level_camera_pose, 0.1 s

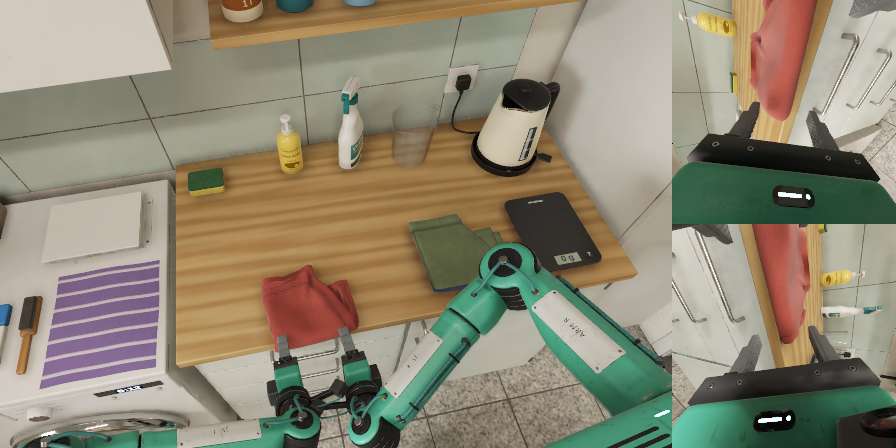R 4 957 335, -23 41 88, -9 -91 40, 70. L -122 958 316, -21 50 84, 12 87 -48, 70. Base. Camera 1871, -1 83 56, 100 2 0
R501739334477541588491409540070 L469740329479550584512587452070 B500500500

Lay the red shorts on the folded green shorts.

L469740329479549585512587453080
